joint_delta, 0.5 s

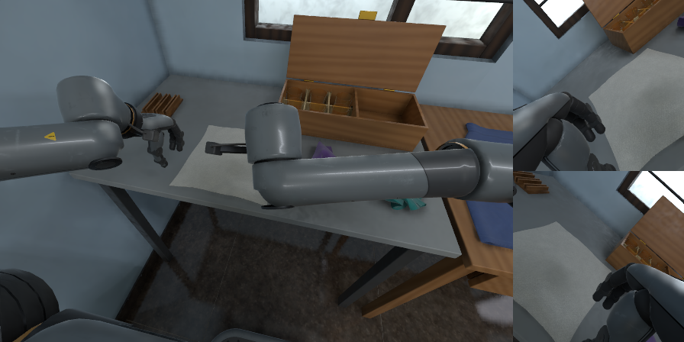R joints 80 39 -76 127 48 -93 100, 465 66 119, 0 1 -100, 100 6 0, 54, tips 17 12 124, 27 82 125, 6 82 125, -13 40 67. L joints 111 116 -125 144 57 -47 57, 475 304 118, 0 1 -100, -100 7 0, 41, tips 16 -18 124, 26 -76 125, 6 -76 125, -13 -40 66. Torso joints 536. Base. Head 12 49. Camera 126 15 508, 65 13 -75, 20 -98 0

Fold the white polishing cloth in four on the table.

R469433436448434489575486t500506499i500493500m500494500r500500500 L414449451474327571632499t500499500i500500500m500500500r500500500 E500499
